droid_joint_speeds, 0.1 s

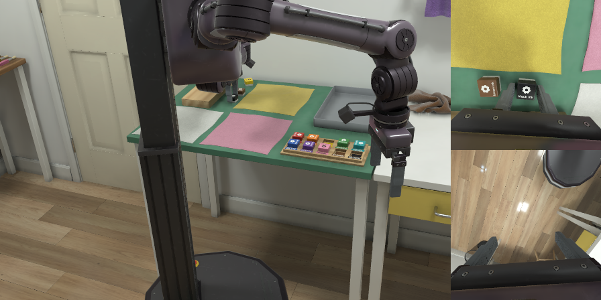R joints -10 111 -4 106 -70 16 110, 386 -478 265, 0 0 -100, 0 100 0, 110. L joints -4 0 64 94 58 -94 26, 142 561 21, 0 0 -100, -53 -85 0, 41. Torso joints 793. Base. Camera 32 -1375 862, 3 87 -49, 99 -7 -7

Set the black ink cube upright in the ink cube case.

[0.00, 0.00, 0.00, 0.00, 0.00, 0.00, 0.00, 0.00, -0.01, 0.00, -0.01, 0.00, 0.00, 0.00, 0.01, 0.67, 0.000, 0.000, 0.000, 0.00]
